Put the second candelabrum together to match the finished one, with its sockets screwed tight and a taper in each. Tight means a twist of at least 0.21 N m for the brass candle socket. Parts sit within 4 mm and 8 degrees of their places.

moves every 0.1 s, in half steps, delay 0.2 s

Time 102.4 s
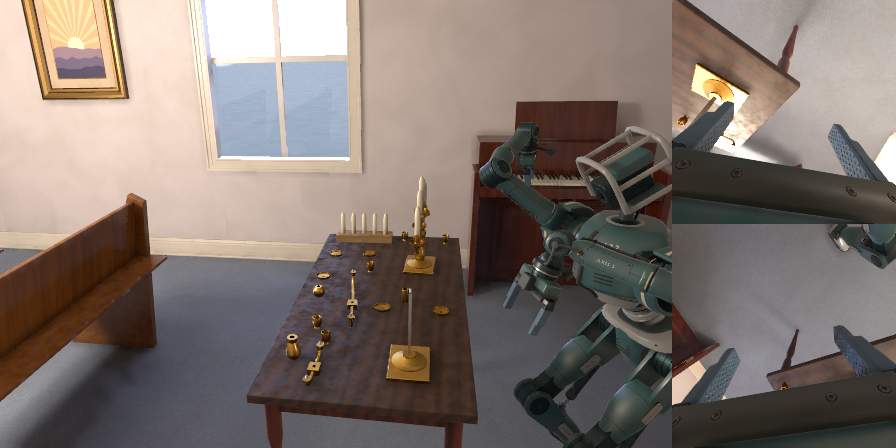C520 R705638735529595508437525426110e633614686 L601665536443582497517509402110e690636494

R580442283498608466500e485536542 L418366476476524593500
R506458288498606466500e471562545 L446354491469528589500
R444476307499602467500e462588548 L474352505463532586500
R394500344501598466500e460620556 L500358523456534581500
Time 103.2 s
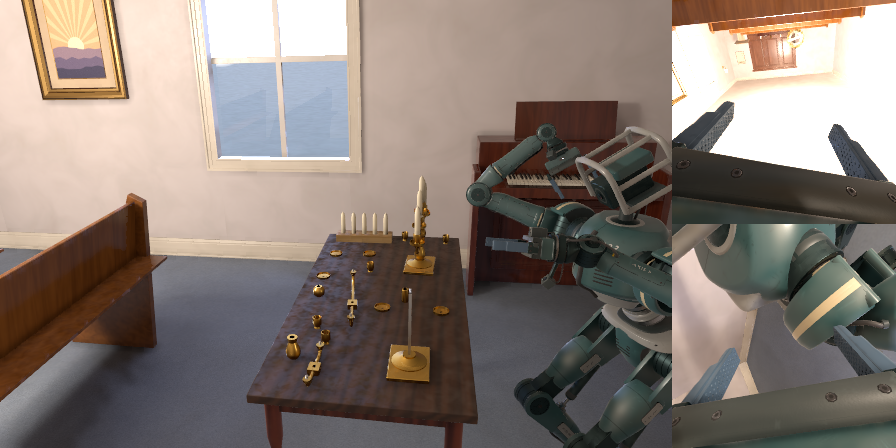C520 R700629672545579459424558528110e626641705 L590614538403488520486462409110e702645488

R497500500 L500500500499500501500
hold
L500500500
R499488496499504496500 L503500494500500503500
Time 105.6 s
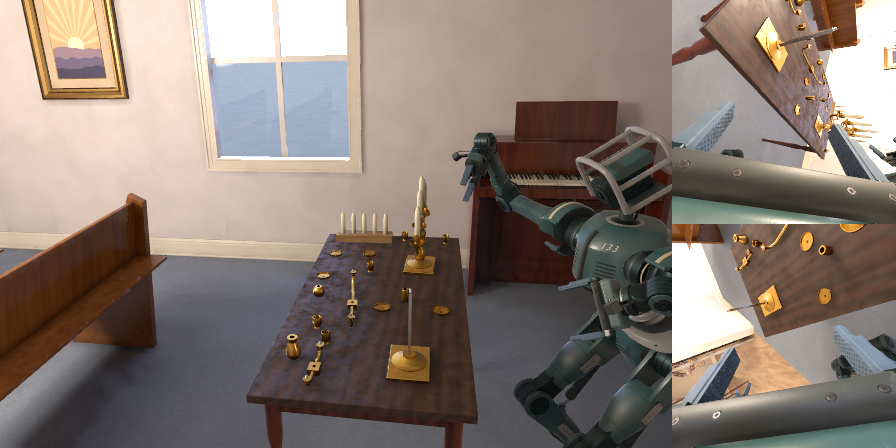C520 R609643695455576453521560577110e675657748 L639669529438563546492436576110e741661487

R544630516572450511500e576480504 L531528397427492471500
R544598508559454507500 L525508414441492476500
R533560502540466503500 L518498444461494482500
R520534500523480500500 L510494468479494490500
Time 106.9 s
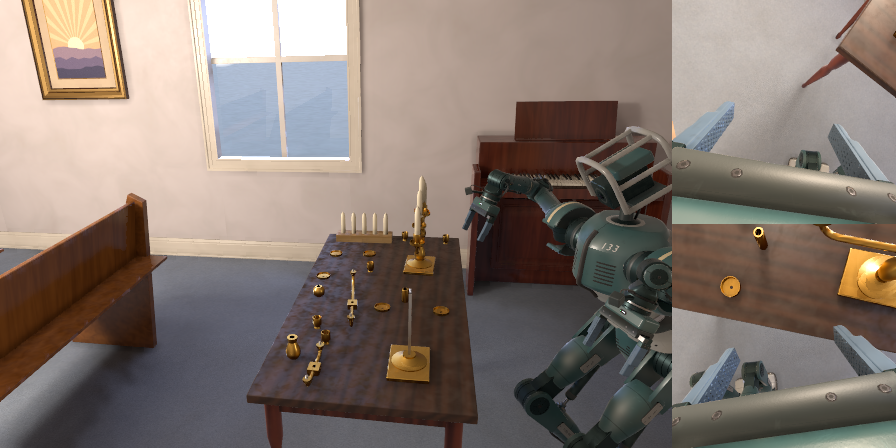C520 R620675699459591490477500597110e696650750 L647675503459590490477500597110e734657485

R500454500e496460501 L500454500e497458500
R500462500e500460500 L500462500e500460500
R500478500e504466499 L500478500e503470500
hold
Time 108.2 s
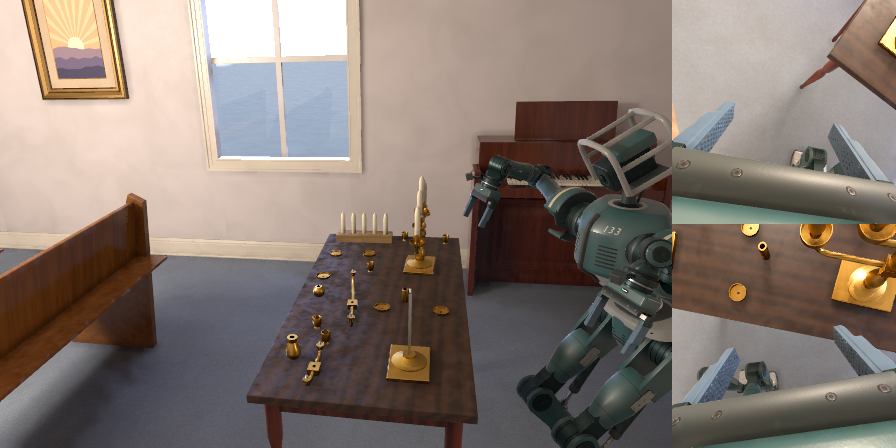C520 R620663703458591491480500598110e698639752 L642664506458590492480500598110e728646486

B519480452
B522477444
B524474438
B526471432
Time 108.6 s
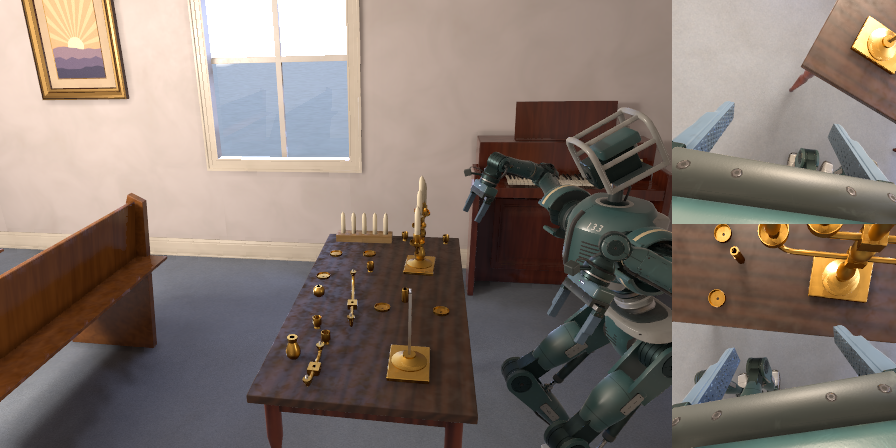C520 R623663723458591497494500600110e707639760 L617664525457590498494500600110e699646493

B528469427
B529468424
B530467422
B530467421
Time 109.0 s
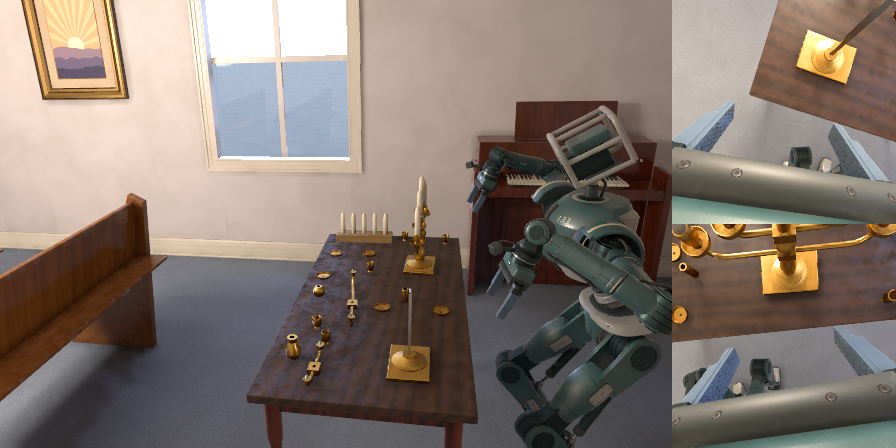C520 R633663752458591507517500599110e724639770 L584664561458591507516500599110e657646511

B530467422
R500500500 B529468424
B528469427
B527471432
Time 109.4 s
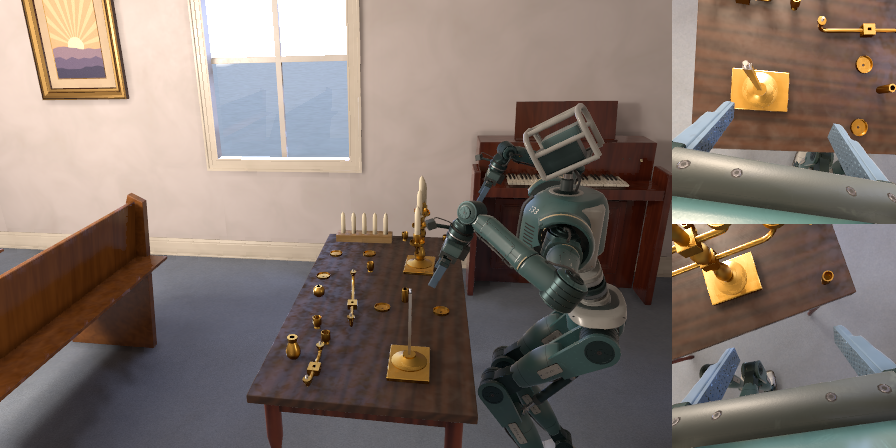C520 R649663778460591515537501593110e744639777 L561664601461591516537500593110e617646541

B525473437
B522477444
B519480452
B515484461
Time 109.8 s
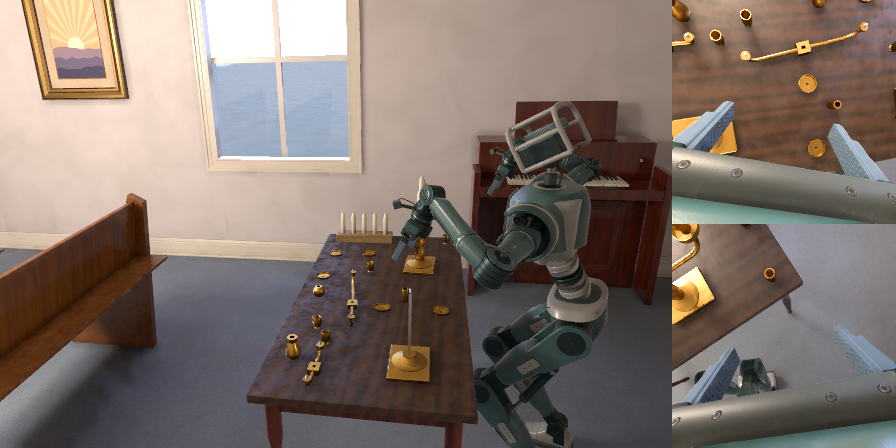C520 R671663801465591524557501582110e761639778 L546664648465591524557500582110e591646572

B512488470
B508492479
B504496489
hold
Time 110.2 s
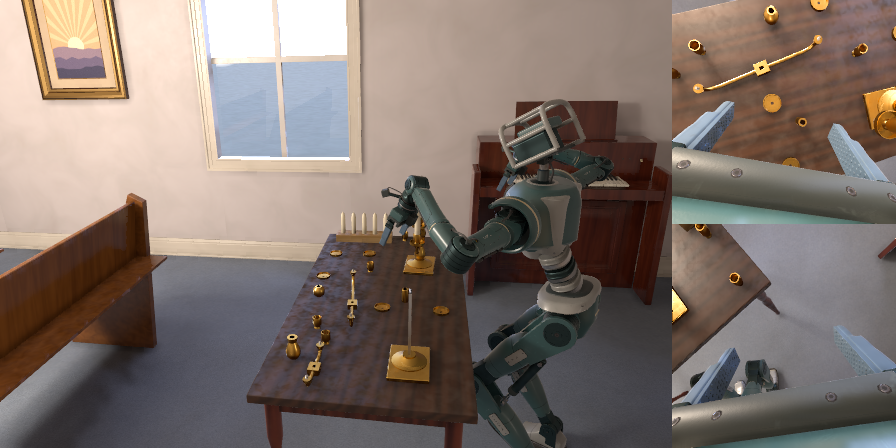C520 R683663809467591527564501576110e769639778 L543664669468591527564500577110e580646589

hold
hold
hold
L499500499500500500460
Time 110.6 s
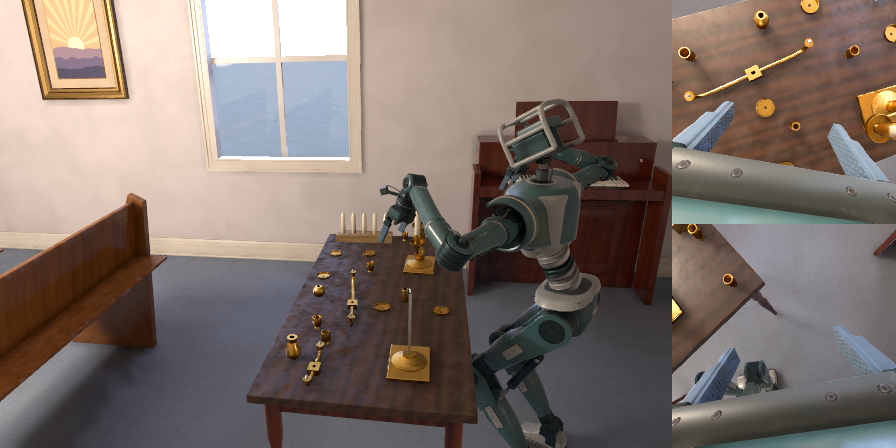C520 R683663809467591527565500576110e770639778 L543664669468590528565500576110e580646589

L489504491501498501460
L478510483501496501460
L460516467503494503460
L440522452504490504463
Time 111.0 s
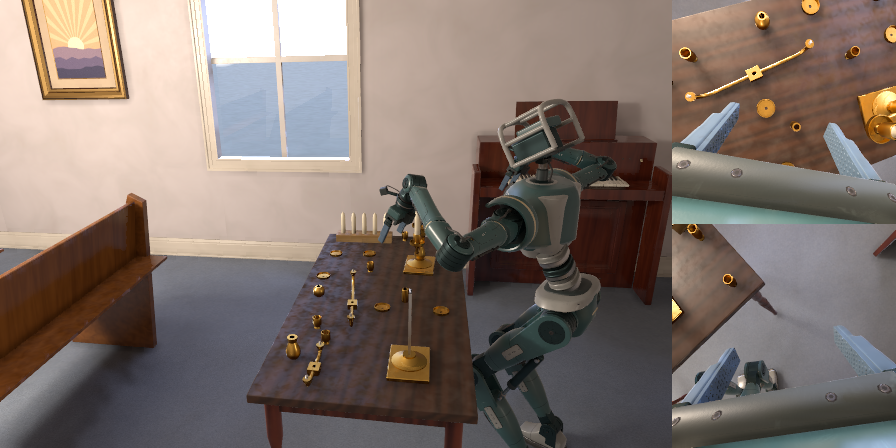C520 R683663809467591527565500576110e770639778 L541664668467590528564500577090e581647588

L429528444504488507500
L425530439506488509500
L422530437506486509500
L422530437504486507500
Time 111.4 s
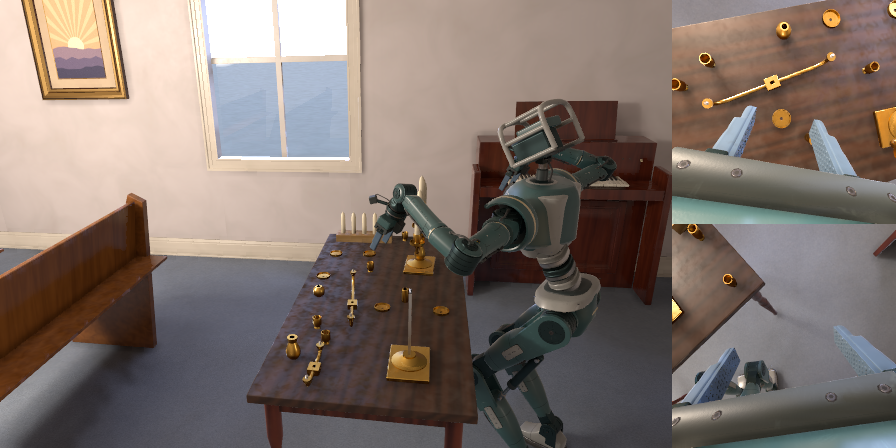C520 R683663809467591527565501576110e770639778 L527670658461588528558500581054e588648583

L423530438504488507500
L422530437504486507500e504504496
L422530437504486510500e497504500
L422530439504488510500e493502501
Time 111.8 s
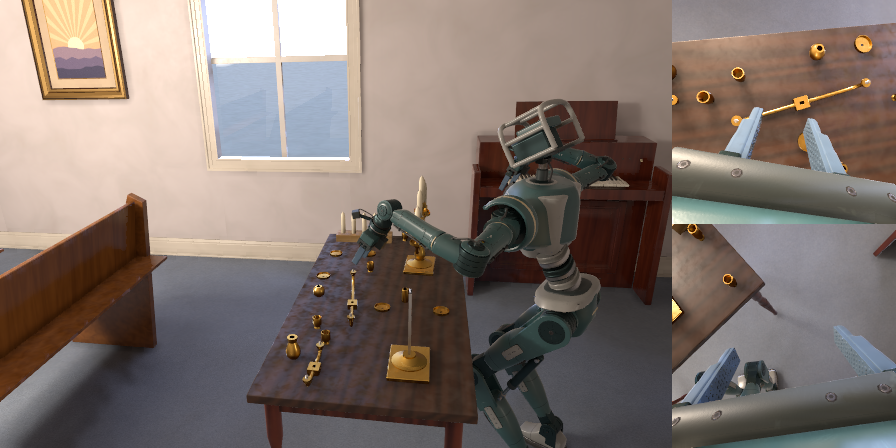C520 R683663809467591527565501576110e770639778 L510676644454585527550500587049e590648581

L423532438503486509500e490500504
L426536438503486509500e486500508
L427538437504486510500e483500508
L429540435504486510500e480502514
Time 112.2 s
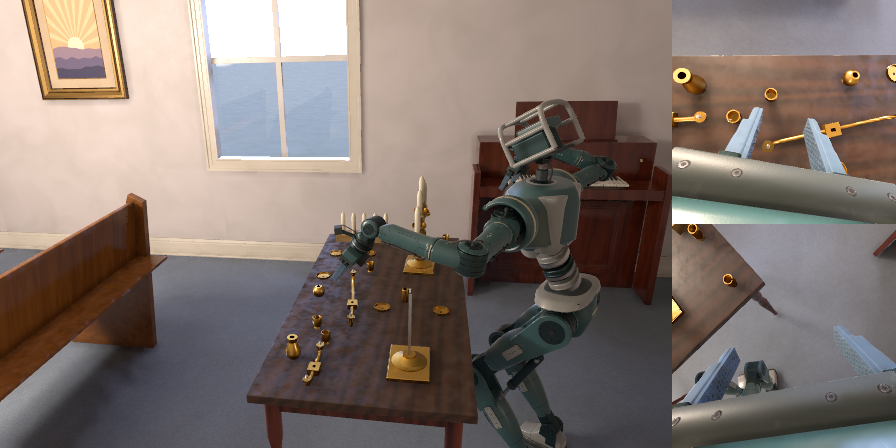C520 R683663809467591527565501576110e770639778 L493684629447581523540500591049e588648583

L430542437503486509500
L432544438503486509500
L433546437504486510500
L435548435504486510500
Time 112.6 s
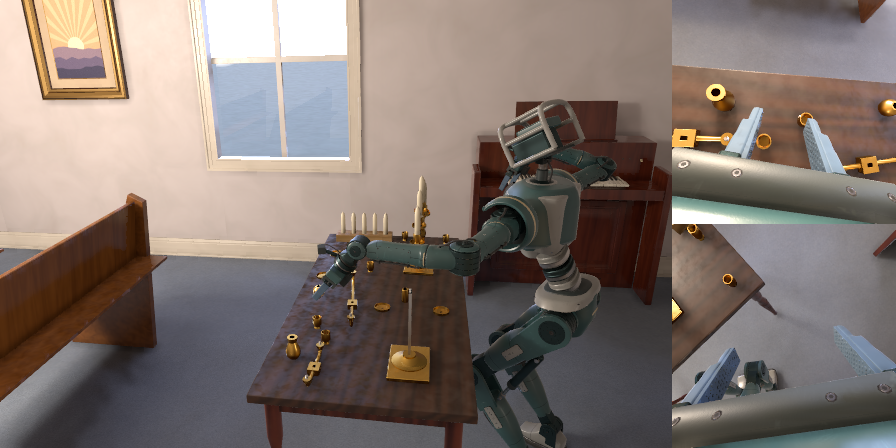C520 R683663809467591527565500576110e770639778 L478693615439577520531500595049e583649587

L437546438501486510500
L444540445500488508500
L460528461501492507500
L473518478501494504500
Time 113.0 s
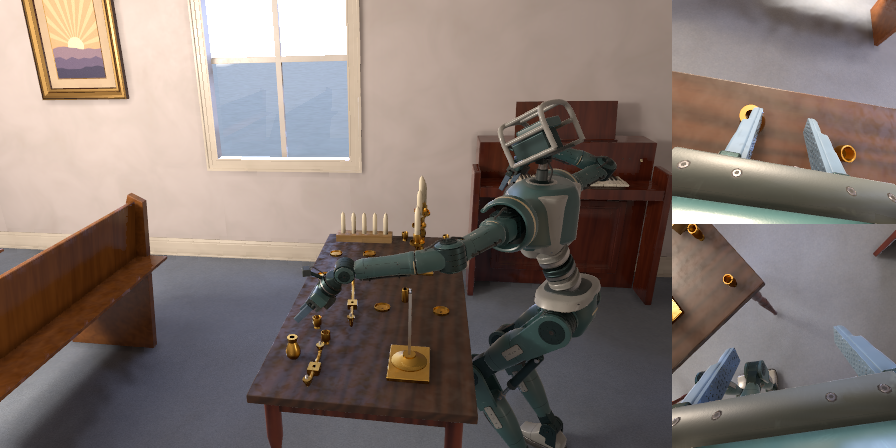C520 R683663809467591527565501576110e770639778 L464703601433573514521500598049e574651596

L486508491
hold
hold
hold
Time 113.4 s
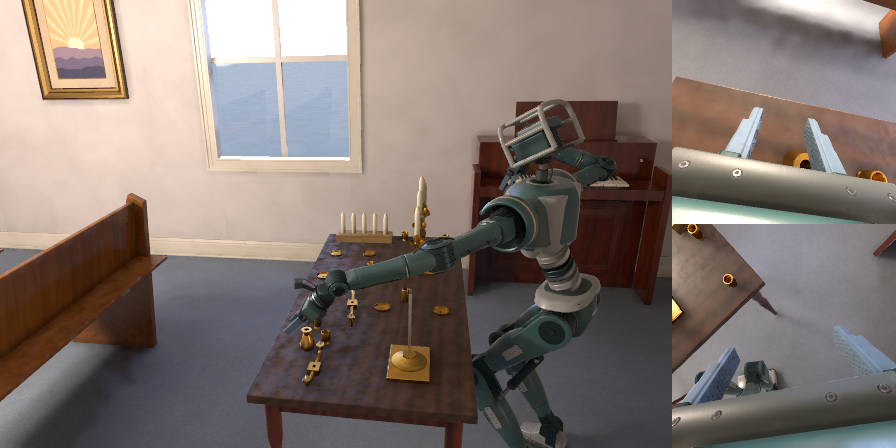C520 R683663809467591527565500576110e770639778 L459706596431571512518500598049e570653600

L510502507500492500500
L521504516500486500500
L531502523500480500500
L536502526500476500500
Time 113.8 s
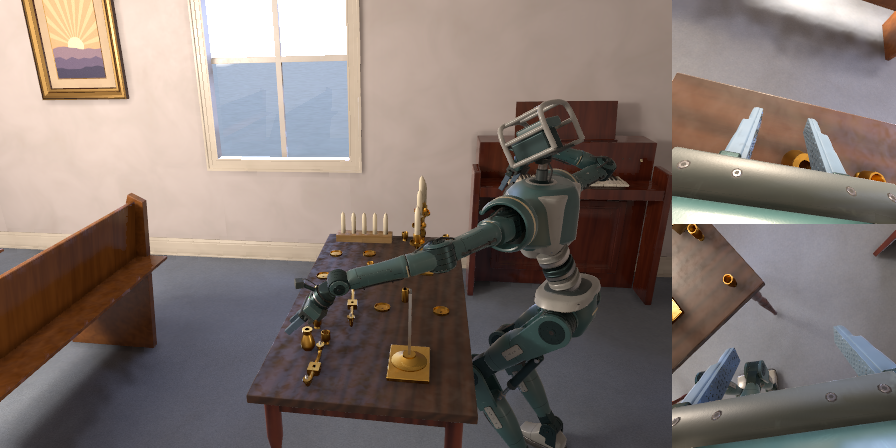C520 R683663809467591527565500576110e770639778 L461707598430571508512500599049e573652596

L536502526501474501500
L529500522500478500500
L521500516500484500500
hold
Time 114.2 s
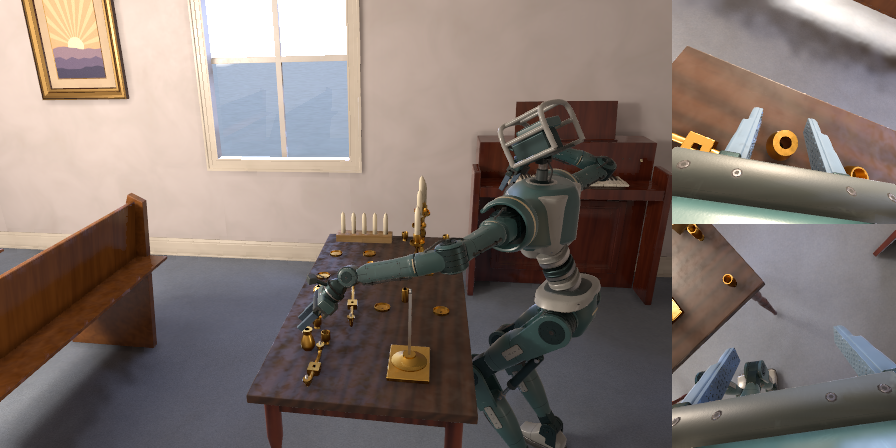C520 R683663809468591527565500576110e770639778 L469707604429571495494500600049e579650590

hold
hold
L500500500
L500502500
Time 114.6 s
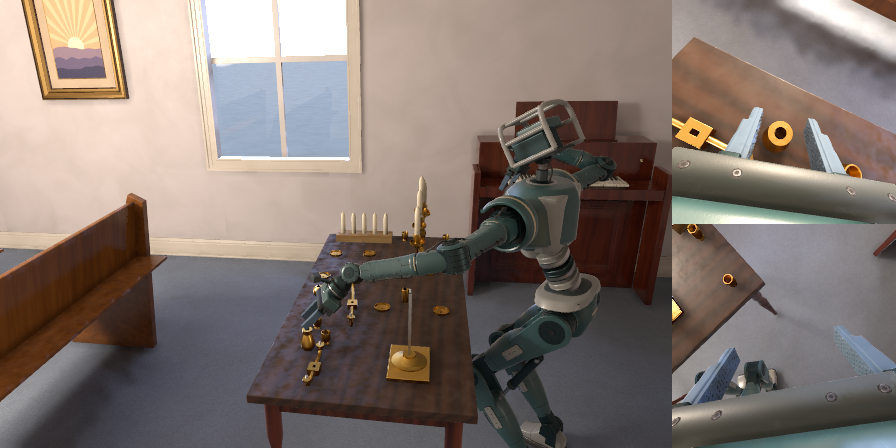C520 R683663809467591527565500576110e770639778 L470707604429571494492500600049e579650590

L500512500
L500524500
L501532501
L503534500
L500530500
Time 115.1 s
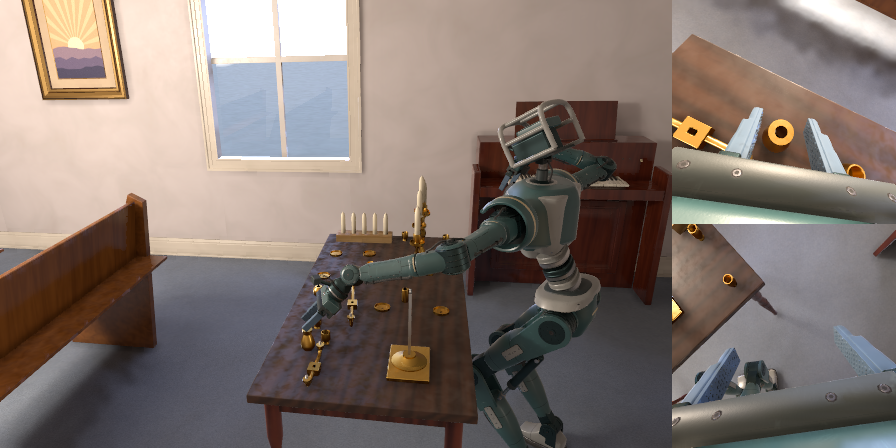C520 R683663809467591527565500576110e770639778 L470711604429571494492500600049e578650591

L500520500
hold
L501502499
hold
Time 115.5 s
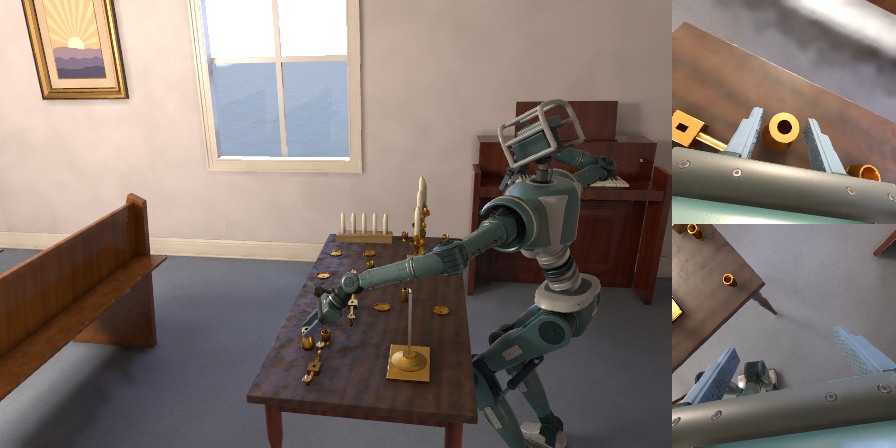C520 R683663809467591527565500576110e770639778 L470716604429570494492500600049e577651592

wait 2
L500500500500498500460
L500500500500498500460
L499500501500500500460
L500500500500500500461
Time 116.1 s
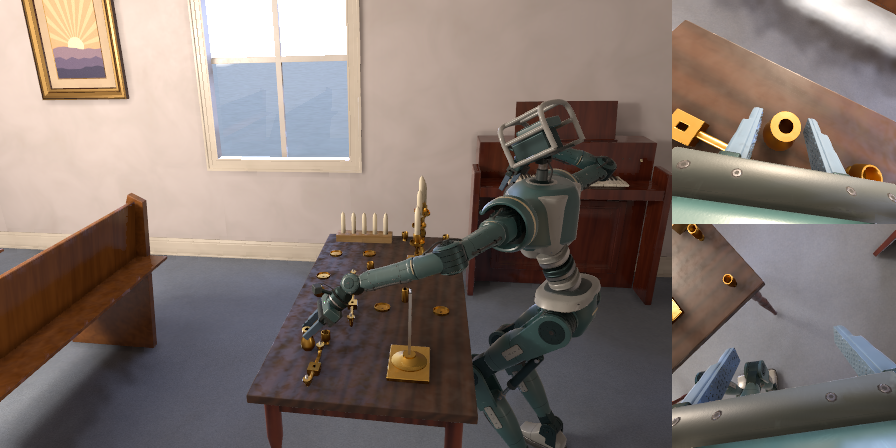C520 R683663809467591527565500576110e770639778 L470716604429571494491500600039e577651592

hold
hold
hold
hold
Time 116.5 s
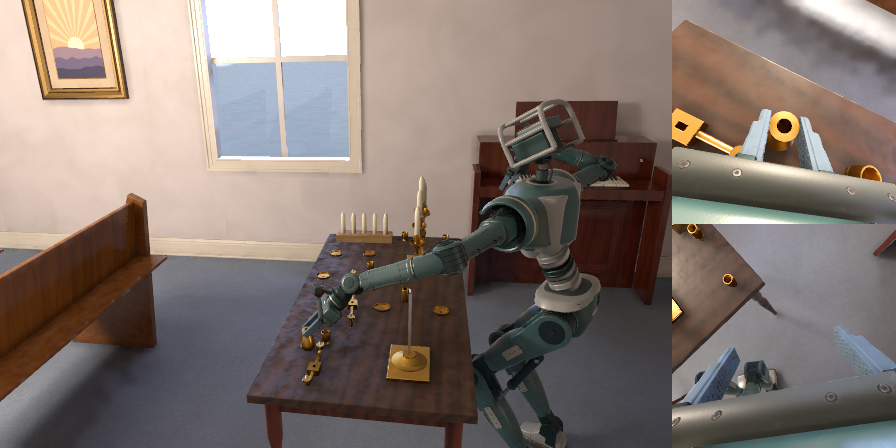C520 R683663809467591527565501576110e770639778 L470716604429570494491500600031e577651592

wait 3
L500490500500504500500
L501474501500508500500
L507442502500514500500
L517414497500520500500
L536408491501526501500
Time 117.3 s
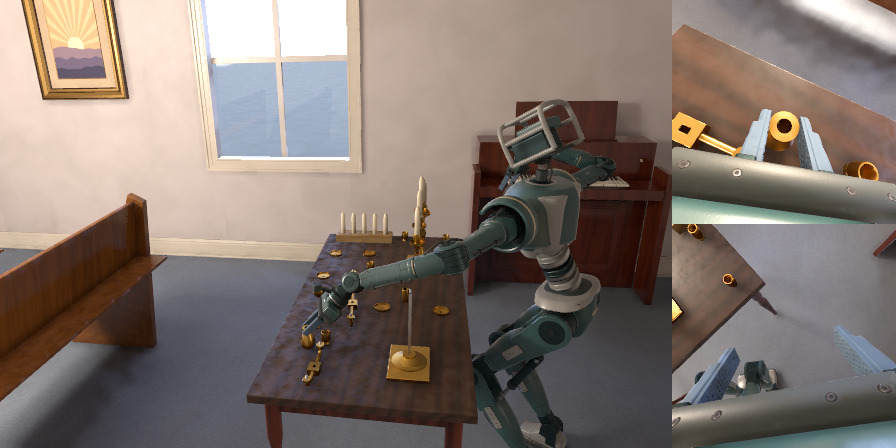C520 R683663809468591527565500576110e770639778 L471711604430571497497501600031e580650589

L553414482501528501500
L568422476500526503500
L577430473500526503500e583500453
L581434472501526501500
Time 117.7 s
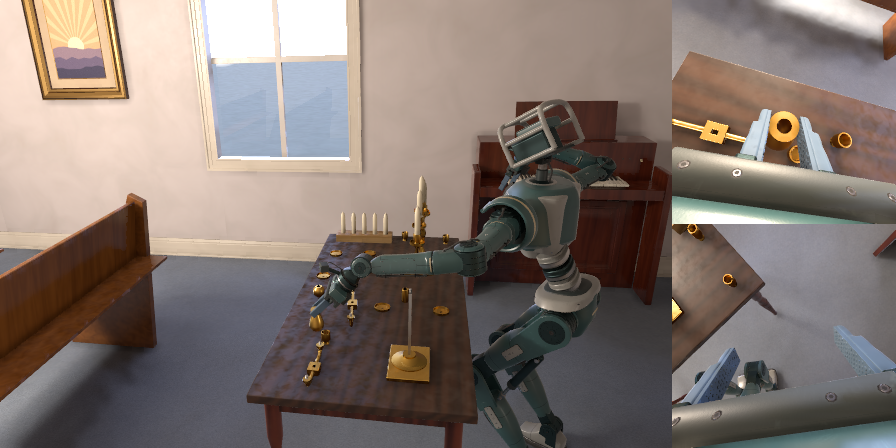C520 R683663809468591527565500576110e770639778 L484691599431571512518501598031e593647579

L581434472501526501500
L583434470501524501500
L583436470501524501500e565512481
L581436469501524501500e561514485
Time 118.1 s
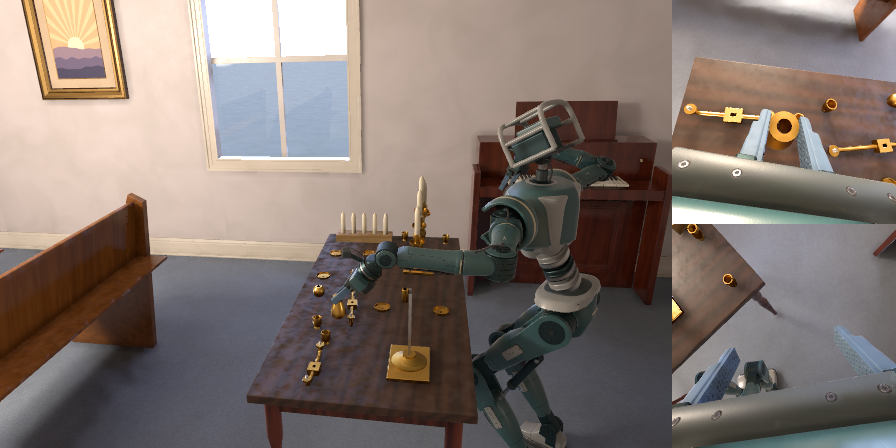C520 R683663809468591527565500576110e769639778 L500679593434571524534500594031e611648572

L581436472500526500500e554508490
L583434470500526500500e547510494
L583434470501524501500
L583436467501524501500
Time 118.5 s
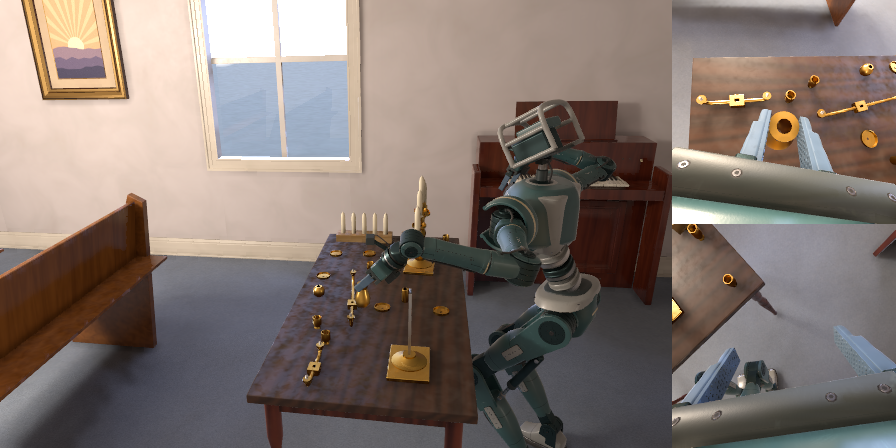C520 R683663809468591527565500576110e770639778 L518666587440571536551500586031e622650570

L583436467500524500500
L584436469500524500500
L584438469501526501500
L584452469501528501500
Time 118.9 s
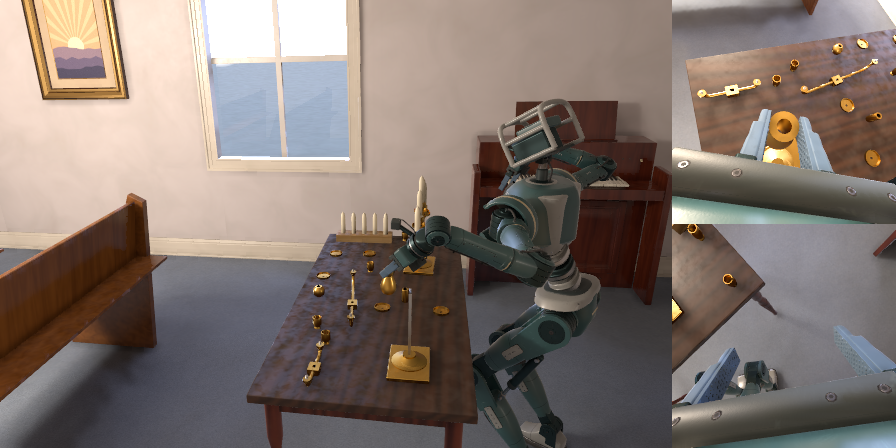C520 R683663809468591527565500576110e770639778 L539651579448571548568500574031e630649569

L581470472500530500500
L557494481500524500500
L527514491501516501500e500516500
L509516497
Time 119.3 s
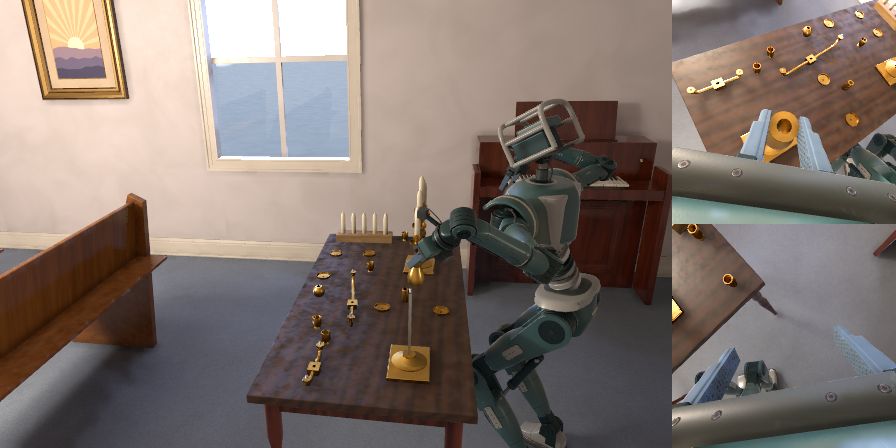C520 R683663809467591527565500576110e770639778 L553647574457571556580500560031e634648569

L501506501500502500500
hold
hold
L494498506
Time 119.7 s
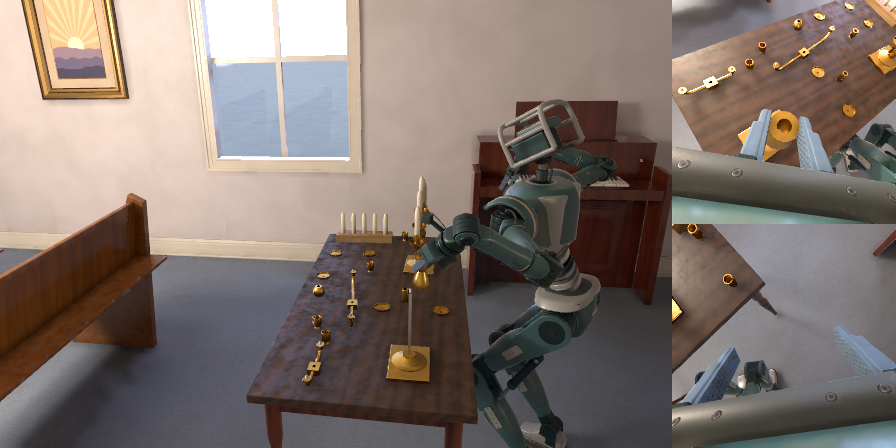C520 R683663809468591527565500576110e770639778 L554649574459571558582500558030e634650569

L487500515
L480504528
L474508534
L477514528
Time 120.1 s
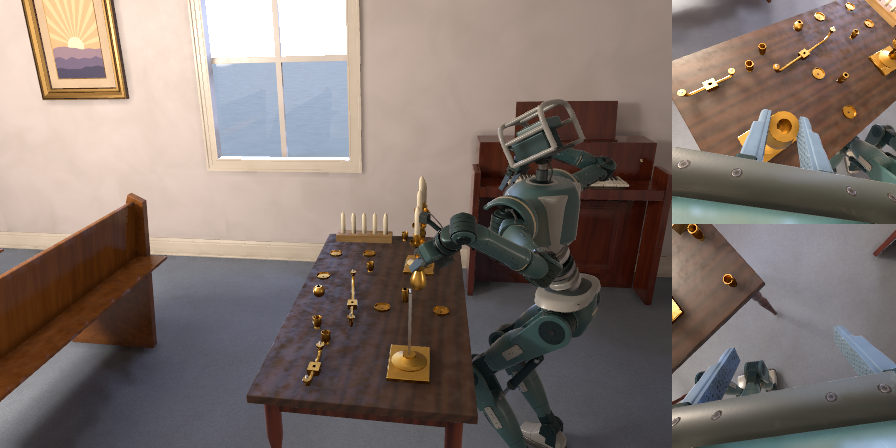C520 R683663809468591527565500576110e770639778 L551650577459571558582500558030e633650569

L487518518
L496518507
L499514501
hold
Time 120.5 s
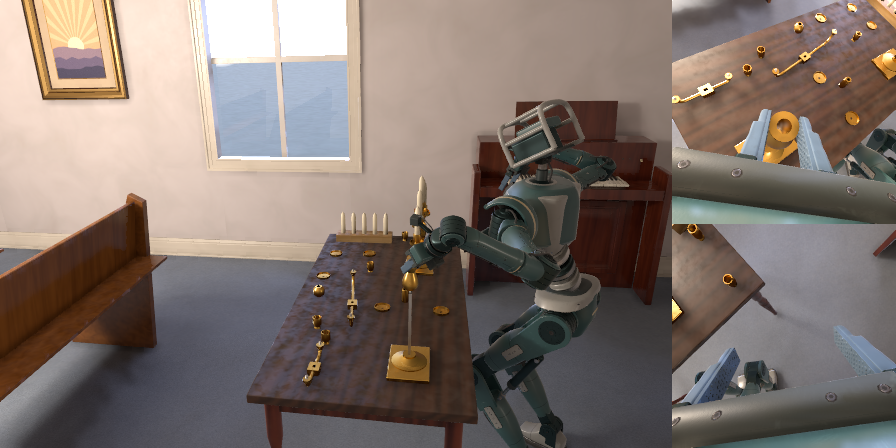C520 R683663809468591527565500576110e770639778 L547654581459571558582500558030e632652569

hold
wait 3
L503496500
hold
hold
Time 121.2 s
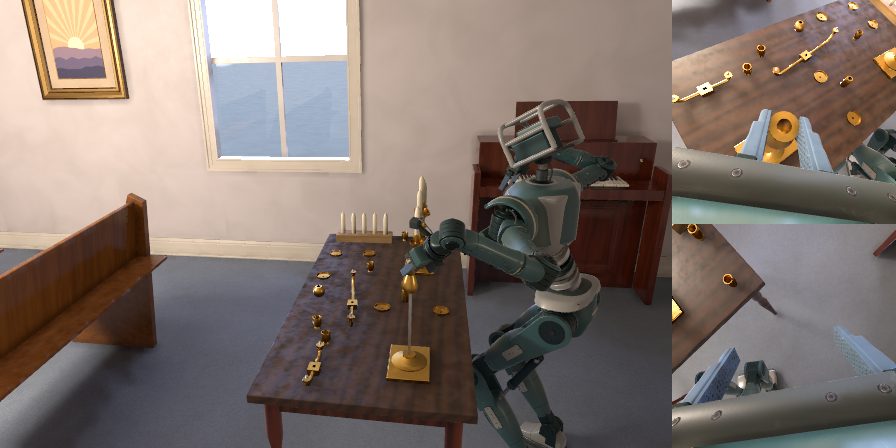C520 R683663809468591527565500576110e770639778 L547655581459571558582500558030e632653569

hold
L500498500
hold
L500500500
L501502501
L501504501
L501504499
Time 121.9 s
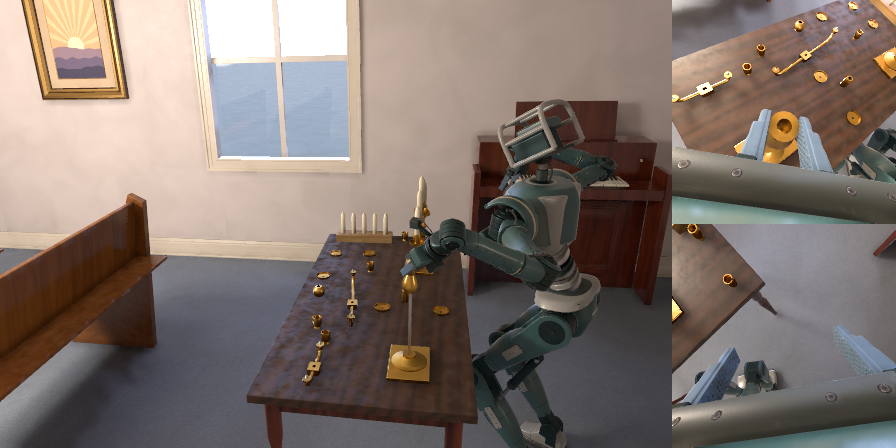C520 R683663809468591527565500576110e770639778 L547656581459571558582500558030e632653569

L501504499
L500504500
L501502501
L501500501
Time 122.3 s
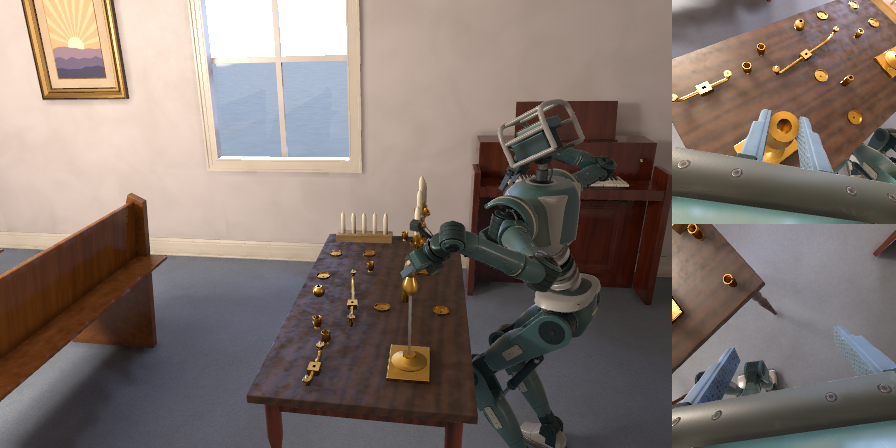C520 R683663809468591527565500576110e770639778 L547657581459571558582500558031e633653569

hold
hold
L500510500
L500526500
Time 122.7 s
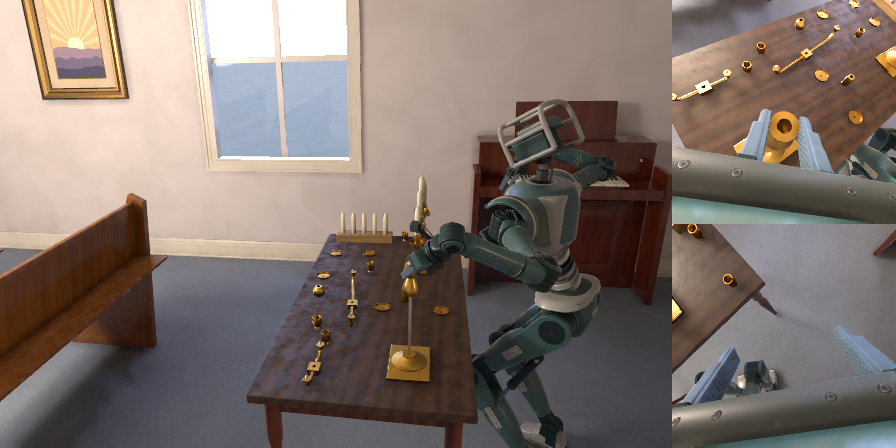C520 R683663809468591527565500576110e770639778 L547658581459571557582500558030e633654569

L501544501
L501558501
L501564501e510534504
L500566500
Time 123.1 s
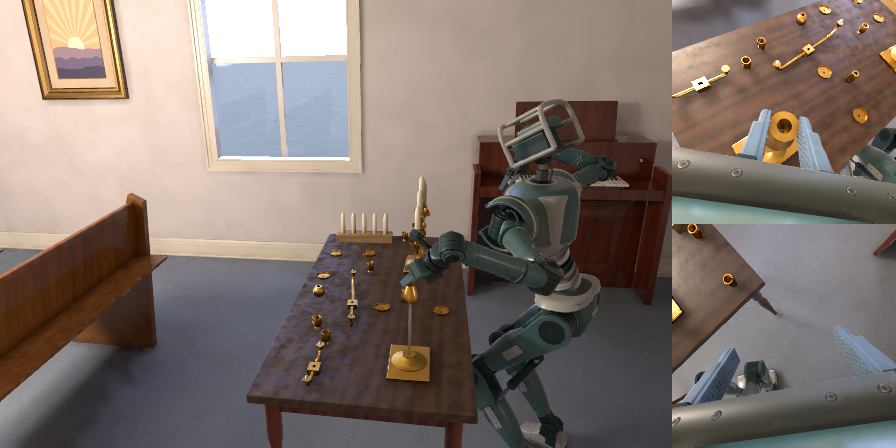C520 R683663809468591527565500576110e770639778 L547670581459571558582500558030e636658570

L500566500
L501566501
L501566501501502501500
L501566501
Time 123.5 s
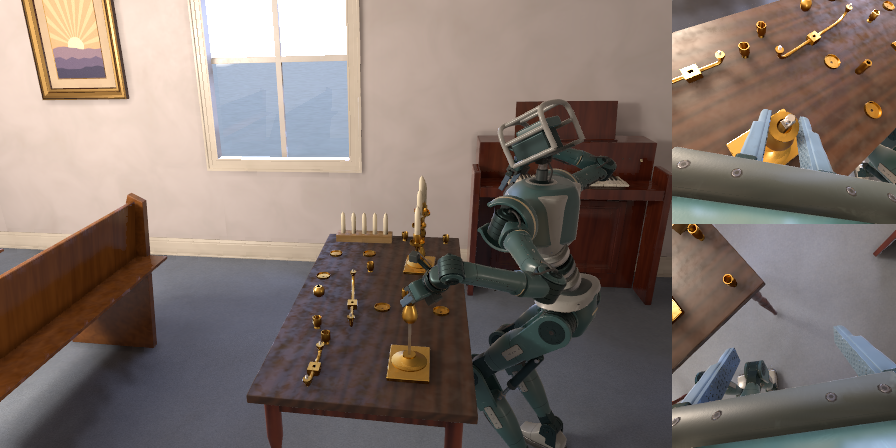C520 R683663809467591527565500576110e770639778 L547683581459571558582500558030e638664571

L500566500e506530509
L500564500e503530509
L501556501e501524507
L501546501
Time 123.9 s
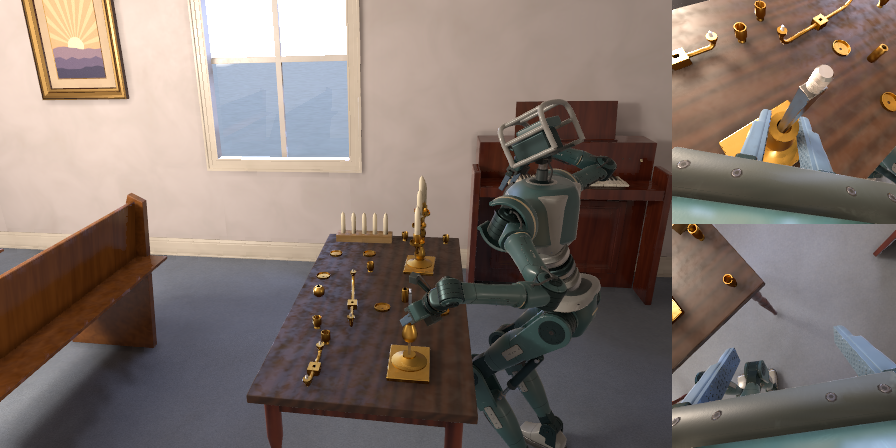C520 R683663809468591527565500576110e770639778 L547699581459570558582500557030e640671573

L501530501
L500516500
L500506500
hold
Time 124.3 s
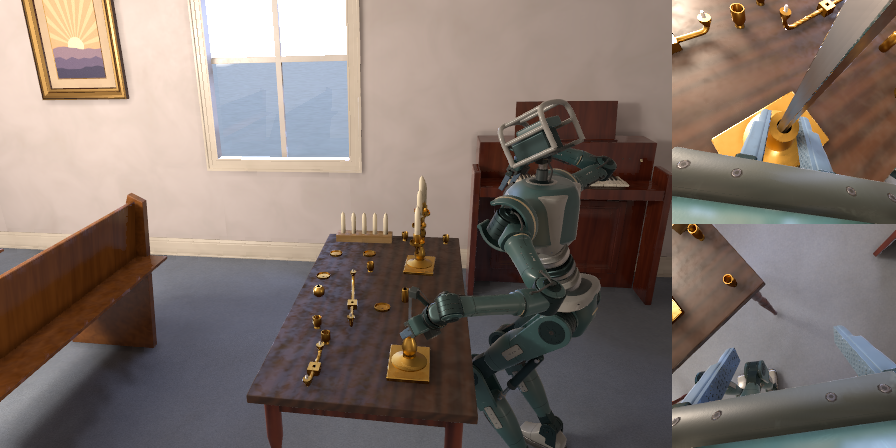C520 R683663809467591527565500576110e770639778 L547706581459570558582500557030e640674574

hold
L500502503499500499521
hold
hold
hold
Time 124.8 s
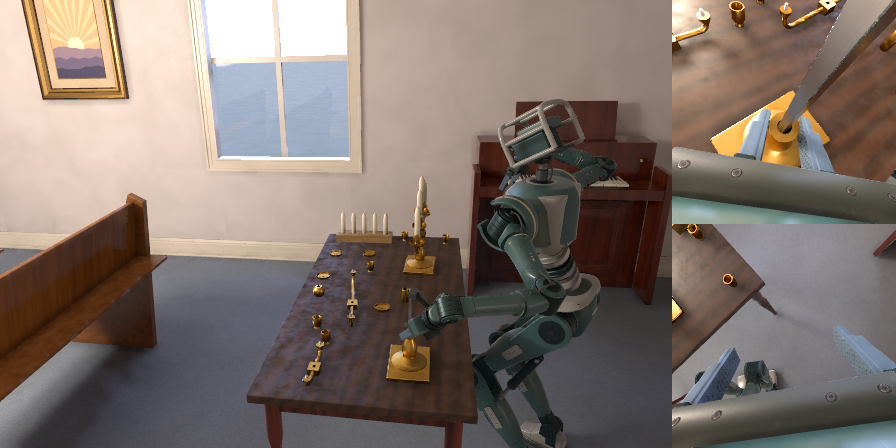C520 R683663809467591527565500576110e770639778 L547707582460571558582500557041e640674573

hold
hold
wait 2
L500492497
L503478494
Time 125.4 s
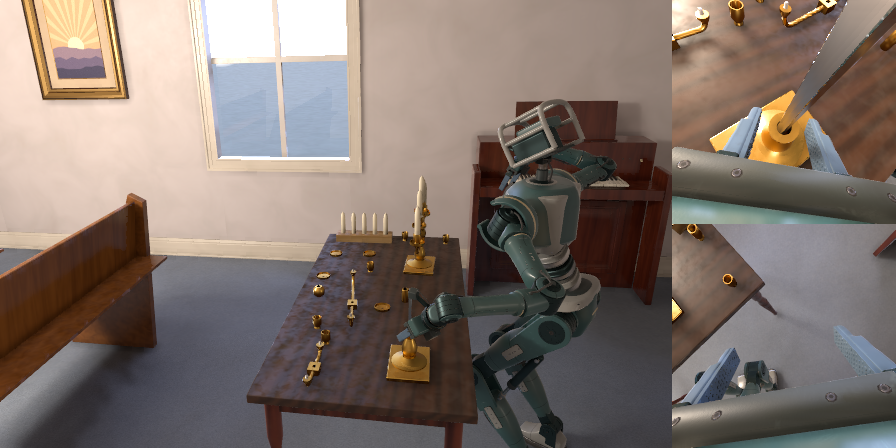C520 R683663809467591527565500576110e770639778 L547707582460571558582500557051e640674573

L507456490
L512430486
L512410483e497470491
L510400482
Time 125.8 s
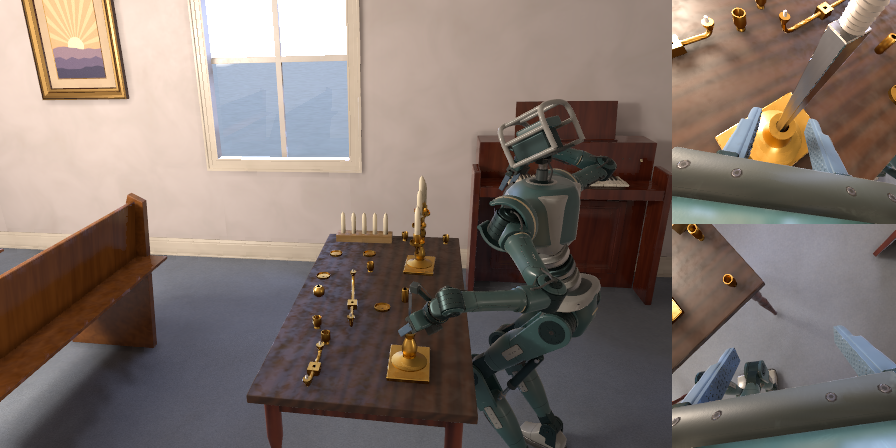C520 R683663809468591527565500576110e770639778 L549697579460571558582500557051e641669572

L509396483500502500500
L506394486
L499394490501502499500
L493394496501504499500e463454494
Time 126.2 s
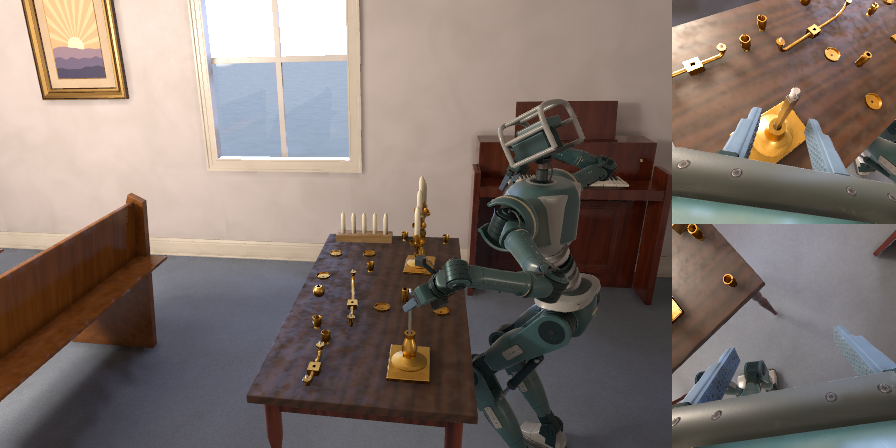C520 R683663809467591527565500576110e770639778 L551674576460571558582500557051e638660570

L480400505500506500500
L461410521500506500500
L441440540501506501500
L426478555501508501500
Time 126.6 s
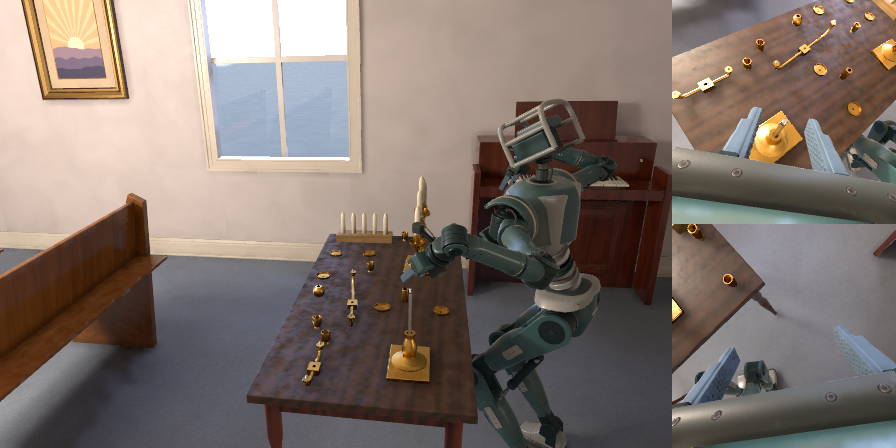C520 R683663809467591527565500576110e770639778 L546652577463571560584500553051e628649569

L421508565500510500500
L424528571500512500500
L432542571500516500500
L442554570500518500500
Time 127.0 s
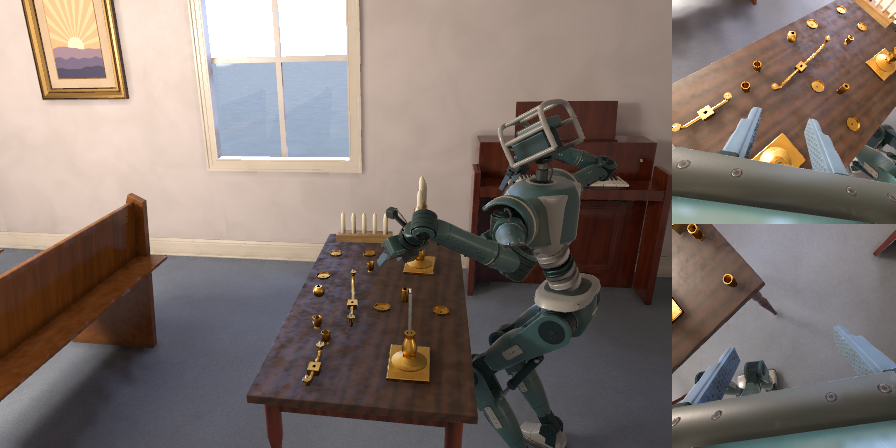C520 R683663809468591527565500576110e770639778 L530652591467571563588499547051e613646571

L451566570499518501500e455514513
L459572567500520503500
L465576565501522501500
L469580563500522500500
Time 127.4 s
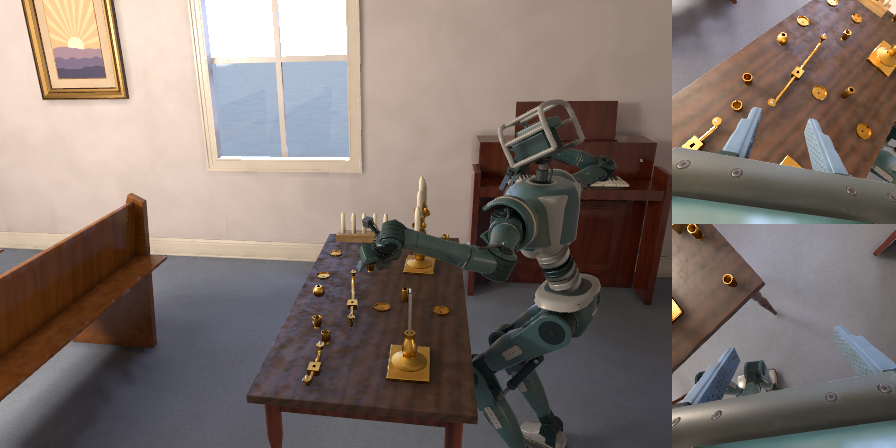C520 R683663809468591527565500576110e769639778 L519666606477571567594500533051e603648575

L471582562499520499500
L471582562500520500500
L469582563500522500500
L471580562500522500500
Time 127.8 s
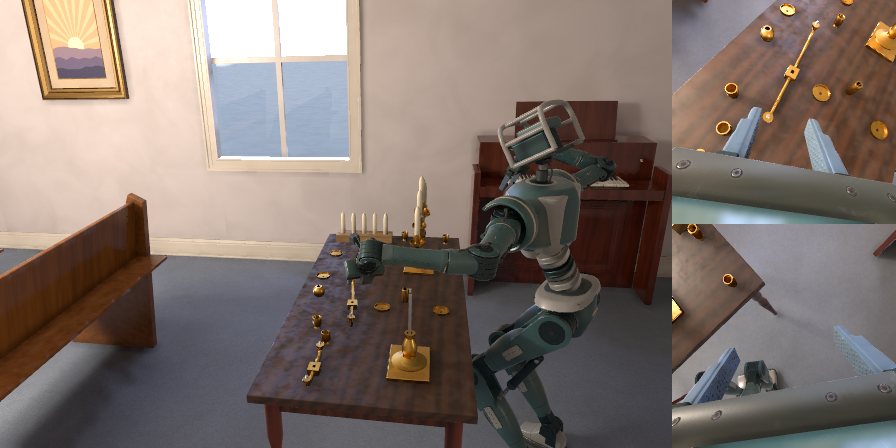C520 R683663809467591527565501576110e769639778 L511686622490571570599499515051e593649580

L471578559500520500500
L472576558500520500500
L478562546499516501500
L484542532499510501500
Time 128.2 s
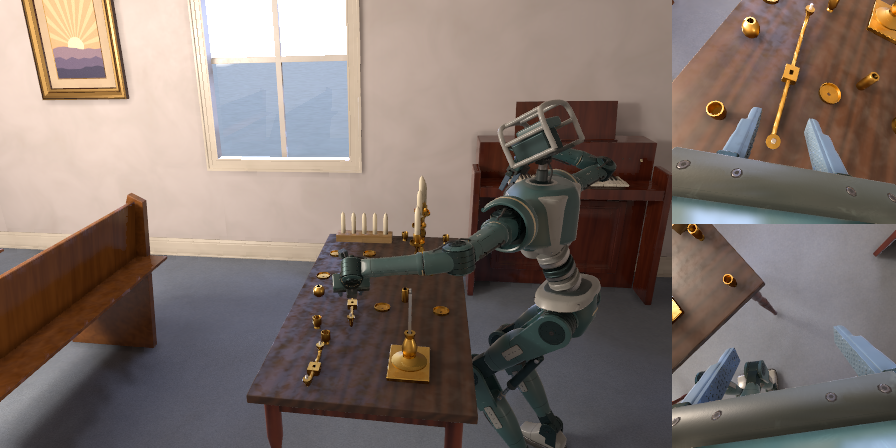C520 R683663809467591527565501576110e769639778 L505701634501571571600499500051e579650590

L491522517500506500500
hold
hold
hold
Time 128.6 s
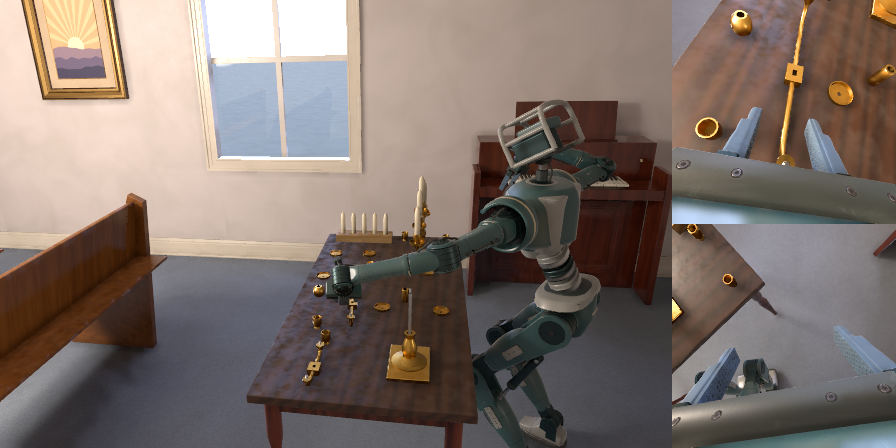C520 R683663809468591527565500576110e769639778 L503707638504571570600499495051e574651596

L500500500 B501498500
B504493500
B508486500
B513479501
